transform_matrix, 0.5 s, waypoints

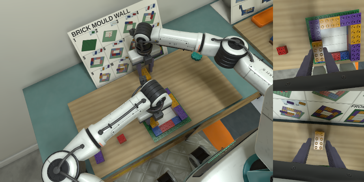R 597 -59 63, 0 0 -100, -19 -98 0, 45. L 379 60 93, 0 0 -100, -8 -100 0, 30. Base. Camera 206 196 834, 39 -19 -90, -56 -83 -6
right matrix: 0.982 -0.187 -0.002 0.597 -0.187 -0.982 -0.001 -0.059 -0.002 0.002 -1.000 0.063; gripper: 0.045
left matrix: 0.997 -0.081 0.005 0.379 -0.081 -0.997 0.004 0.060 0.004 -0.005 -1.000 0.093; gripper: 0.030
base: 0.000 0.000 0.000

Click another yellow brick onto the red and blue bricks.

right matrix: 0.992 -0.124 -0.002 0.598 -0.124 -0.992 -0.001 -0.059 -0.002 0.001 -1.000 0.060
left matrix: 0.997 -0.081 -0.002 0.378 -0.081 -0.997 0.003 0.061 -0.002 -0.003 -1.000 0.088; gripper: 0.000
